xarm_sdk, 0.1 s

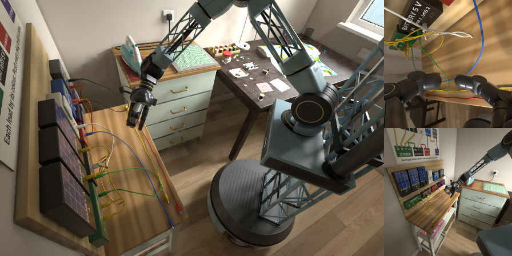R 720 278 888, -6 81 -58, 38 -52 -76, 20, tips 0 -22 158, 30 123 159, 0 21 160, -30 119 162. Base. Camera 335 702 1519, 18 -64 -75, -92 -37 10
arm.set_servo_cartesian([720.3, 278.4, 888.0, -127.4, -16.0, 16.4])
arm.set_gripper_position(109)
arm.move_thumb(0.0, -22.2, 157.6)
arm.move_index(30.3, 122.6, 158.9)
arm.move_middle(0.0, 20.6, 159.8)
arm.move_ring(-30.3, 118.8, 162.1)
base.move(0.0, 0.0, 0.0)

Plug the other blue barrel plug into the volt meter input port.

arm.set_servo_cartesian([682.1, 290.3, 891.3, -129.4, -7.3, 14.2])
arm.set_gripper_position(108)
arm.move_thumb(0.0, -22.0, 157.7)
arm.move_index(30.3, 125.7, 155.9)
arm.move_middle(0.0, 20.7, 160.0)
arm.move_ring(-30.3, 121.8, 159.1)
